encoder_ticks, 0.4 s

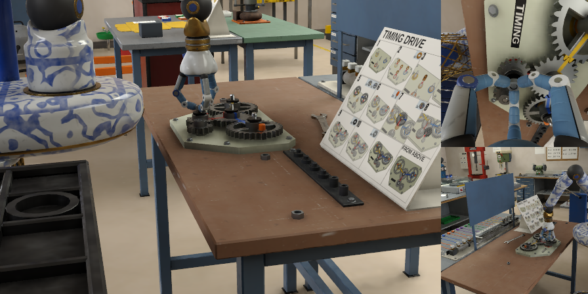R joints -66 43 -46 126 59 35 -2, 384 163 63, 0 0 -100, 93 -38 0, 14, tips 0 -17 132, 13 6 132, -13 7 132. Torso joints 580. Base. Camera 72 -1472 452, 21 94 -28, 97 -22 -3
1299,2541,1526,3487,2718,2450,2023,14,0,-17,132,13,6,132,-13,7,132,580,0,0,2048

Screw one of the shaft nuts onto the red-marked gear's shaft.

1226,2603,1428,3487,2805,2527,2543,0,0,-12,129,5,2,126,-6,2,127,579,0,0,2048
